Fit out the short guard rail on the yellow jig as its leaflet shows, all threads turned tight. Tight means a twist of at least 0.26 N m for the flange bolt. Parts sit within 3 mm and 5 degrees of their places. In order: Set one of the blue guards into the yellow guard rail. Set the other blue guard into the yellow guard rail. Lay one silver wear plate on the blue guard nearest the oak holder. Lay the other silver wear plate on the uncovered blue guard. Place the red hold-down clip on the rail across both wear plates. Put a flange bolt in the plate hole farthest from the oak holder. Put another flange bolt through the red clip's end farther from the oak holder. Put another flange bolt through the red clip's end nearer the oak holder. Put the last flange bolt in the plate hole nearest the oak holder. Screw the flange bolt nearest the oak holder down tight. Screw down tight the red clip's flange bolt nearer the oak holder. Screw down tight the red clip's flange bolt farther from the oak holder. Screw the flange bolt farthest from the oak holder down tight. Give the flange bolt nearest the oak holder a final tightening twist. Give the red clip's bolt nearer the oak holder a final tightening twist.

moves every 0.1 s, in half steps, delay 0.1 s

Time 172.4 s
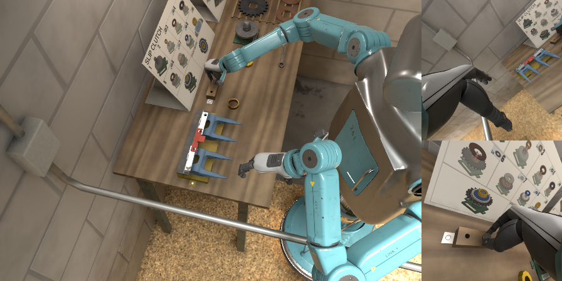C562 R487844505500600500429500571003t515533625i516559625m506543574e572774509 L523754359500600500597500474096t515512623i521394624m504393625e558746293

R500478500t502520493i503483493m500500497
R500458500m500500497
R500440500m500500497
R497428490500496500500m500500497e498462519
R493426468500490500500e493466512
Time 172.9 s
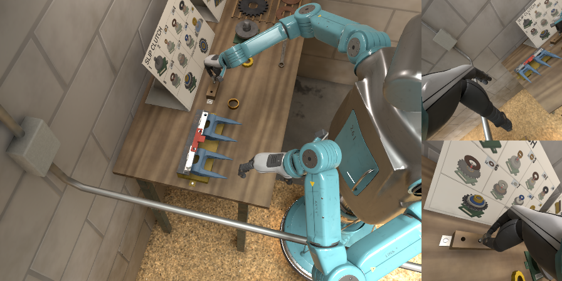C562 R487835505500600500429500571001t515535624i516559625m506544569e572770511 L523754359500600500597500474096t515512623i521394624m504393625e558746293

R487440442500480500500m500500497
R482468416499470498500
R477490398499464498500m500500497
R477498391500464500500
R477500391500462500500
